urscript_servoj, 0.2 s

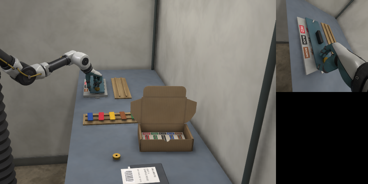R joints 38 -8 63 -1 -64 -9, 641 -143 50, 0 0 -100, 98 20 0, 32, tips 15 23 125, 24 69 126, 6 70 125, -10 40 66, -22 39 60. Torso joints 421. Base. Camera -320 -1393 652, 68 63 -37, 69 -73 3
servoj([0.6564, -0.1322, 1.1031, -0.0190, -1.1198, -0.1494])
rq_move(170)
set_thumb([0.015, 0.023, 0.125])
set_index([0.024, 0.069, 0.126])
set_middle([0.006, 0.070, 0.125])
set_ring([-0.010, 0.040, 0.066])
set_little([-0.022, 0.039, 0.060])
set_torso([0.421])
set_base([0.000, 0.000, 0.0000])

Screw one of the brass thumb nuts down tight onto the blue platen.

servoj([0.6791, -0.0438, 1.0812, 0.0857, -1.1242, -0.2025])
rq_move(173)
set_thumb([0.015, 0.024, 0.124])
set_ring([-0.010, 0.040, 0.065])
set_base([0.000, 0.000, 0.0022])
